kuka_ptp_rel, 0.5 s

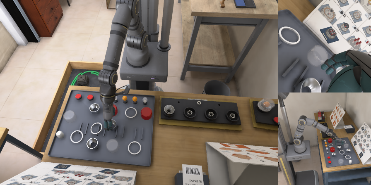R joints 16 12 4 111 11 21 -17, 524 -70 951, -1 1 -100, 100 -8 -1, 60, tips 12 3 104, 20 75 105, 5 76 105. Torso joints 513. Base. Camera 871 110 1735, -55 -8 -83, -10 99 -3

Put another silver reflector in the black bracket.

PTP_REL {A1 0.22, A2 1.05, A3 0.10, A4 0.08, A5 0.51, A6 -1.11, A7 -0.69}
GRIP(59.7)
